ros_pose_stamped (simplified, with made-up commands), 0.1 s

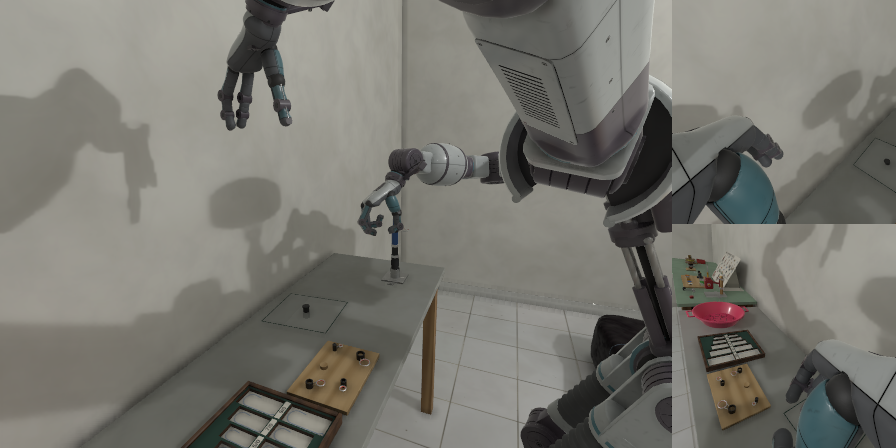R 529 28 298, -26 20 -94, 56 83 2, 20, tips 24 30 133, 25 86 135, 9 54 92. L 543 426 638, 0 0 -100, -100 0 0, 119, tips 21 14 152, 30 -130 154, 6 -130 154. Camera -7 860 622, 63 -73 -28, -77 -64 -5
right_pose: {position: {x: 0.5285, y: 0.0278, z: 0.2981}, orientation: {x: -0.289, y: -0.942, z: -0.060, w: 0.158}}
right_gripper: {position: 0.0204}
right_thumb: {thumb_x: 0.0243, thumb_y: 0.0296, thumb_z: 0.1333}
right_index: {index_x: 0.0251, index_y: 0.0864, index_z: 0.1352}
right_middle: {middle_x: 0.0089, middle_y: 0.0542, middle_z: 0.0924}
left_pose: {position: {x: 0.5433, y: 0.4257, z: 0.6379}, orientation: {x: -0.707, y: 0.707, z: 0.000, w: 0.000}}
left_gripper: {position: 0.1190}
left_thumb: {thumb_x: 0.0214, thumb_y: 0.0135, thumb_z: 0.1519}
left_index: {index_x: 0.0299, index_y: -0.1296, index_z: 0.1536}
left_middle: {middle_x: 0.0058, middle_y: -0.1301, middle_z: 0.1545}

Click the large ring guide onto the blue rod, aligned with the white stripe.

right_pose: {position: {x: 0.5050, y: 0.0616, z: 0.2561}, orientation: {x: -0.333, y: -0.928, z: -0.071, w: 0.150}}
right_gripper: {position: 0.0207}
right_thumb: {thumb_x: 0.0243, thumb_y: 0.0290, thumb_z: 0.1333}
right_index: {index_x: 0.0250, index_y: 0.0863, index_z: 0.1352}
right_middle: {middle_x: 0.0089, middle_y: 0.0542, middle_z: 0.0925}
left_pose: {position: {x: 0.5436, y: 0.4257, z: 0.6377}, orientation: {x: -0.707, y: 0.707, z: -0.001, w: 0.000}}
